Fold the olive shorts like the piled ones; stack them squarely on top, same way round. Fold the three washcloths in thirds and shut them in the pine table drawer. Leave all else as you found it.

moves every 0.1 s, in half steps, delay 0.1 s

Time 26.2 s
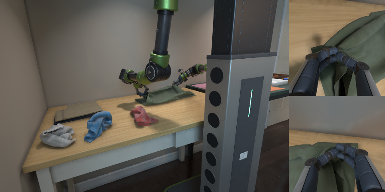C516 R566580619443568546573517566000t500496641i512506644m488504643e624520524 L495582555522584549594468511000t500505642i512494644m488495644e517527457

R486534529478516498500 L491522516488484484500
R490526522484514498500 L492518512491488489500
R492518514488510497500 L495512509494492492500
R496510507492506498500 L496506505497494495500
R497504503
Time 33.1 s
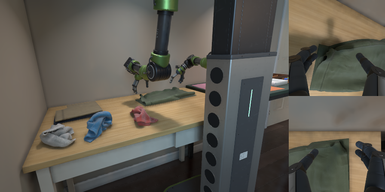C516 R569572620468588535584509553095t500443645i512555647m488555647e621520525 L494572562500596529577482561100t500559646i512442647m488442647e520527458

R467508476494500484500 L542510522485476508500
R469510477494500484500 L538512519486476506500
R470512479494500484500 L536512518486476506500
R472512480496500484500 L534514518487476509500
R474514480496500486500 L533514517487476509500
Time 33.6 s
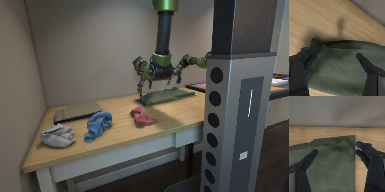C516 R563575616478592532585502552095t500443645i512555647m488555647e617519525 L501575565491598518567492574100t500559646i512442647m488442647e522527460

R476516481496502486500 L531518517487478509500
R478520483494502486500 L529520514488478507500
R478526483496500486500 L529526514488482507500
R478536483496500491500 L527536514
R478546481 L527546514495492503500
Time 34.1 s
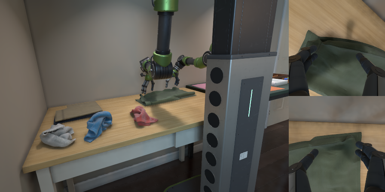C516 R558579613487595529585496552095t500443645i512555647m488555647e614518526 L506579569485598508557502582100t500559646i512442647m488442647e524526465

R483550485 L523552508
R489548489 L515548504
R494538492 L510540503
R497528495 L506530502
R499518496 L502518499
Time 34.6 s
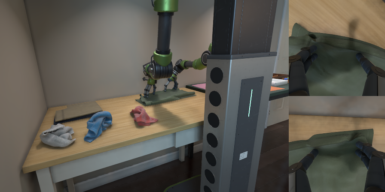C516 R556588611487595528585496552095t500443645i512555647m488555647e612518526 L510588570484598507555503583100t500559646i512442647m488442647e524526467

hold
L501502498
R501500498
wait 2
R499500502t500496500i500504499m500504499 L496500499500502500500t500503500i500498500m500497500
R500500506t500495500m500505499 L494500500m500496500
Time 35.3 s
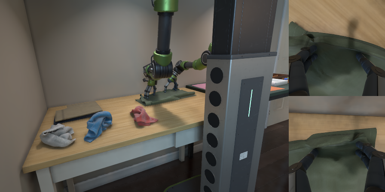C516 R556589611487595529585496552096t500443645i512556647m488556647e612517526 L510589570484598507555503583101t500559646i512442647m488442647e524526467

R500500508t500494500m500505499 L491500502500504500500t500504499
R499500510t500494500i500503500m500506500 L491500504t500505499i500496500m500495499
R499500510t500493500i500504500m500507500 L489502503500504500500t500505499m500495499
R499500512m500507500 L489500503
R499500510t500496500 L489500503500504500500m500499500
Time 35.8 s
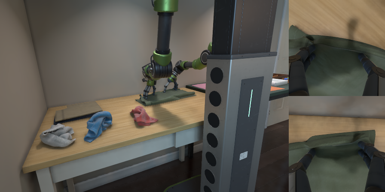C516 R556589613487595528585496552112t500434645i512561646m488565646e611516529 L508590571485599508557503582112t500565645i512438647m488436646e523525468

R499500510t500495499i500506500m500506499 L489500503t500504500i500497500m500498500
R499500510t500496500i500507500m500505500 L489500503500504500500t500503500
R499500510i500505500 L489500503i500498499
R499500510i500501500m500501500 L489500503500504500500i500498499
R499498512500502500500i500498500 L487500503t500502500i500496499m500497500
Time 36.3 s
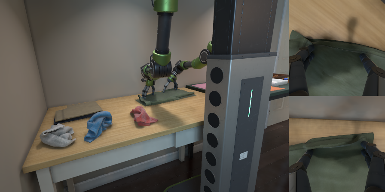C516 R556589615487595528585496552124t500428645i512568646m488571646e611515531 L506590572485599508559503581116t500569645i512436647m488434646e523525469

R499500512t500501500i500499500 L487500503500504500500i500495499
R499500510i500502500 L487500503m500497500
R499500510i500504500 L489500503500504500500t500500501i500497500
R501500511m500500501 L491500502
Rt500501501 L494500500t500499501
